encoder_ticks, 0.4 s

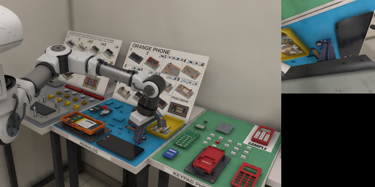R joints -30 102 94 111 -96 -97 13, 664 -141 20, 1 26 -96, -100 5 1, 5. Torso joints 553. Base. Camera -25 -634 550, 75 53 -39, 59 -81 3
1708,3204,3123,3306,954,947,2200,5,553,0,0,2048

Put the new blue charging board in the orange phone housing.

1708,3202,3126,3306,956,947,2202,7,553,0,0,2048
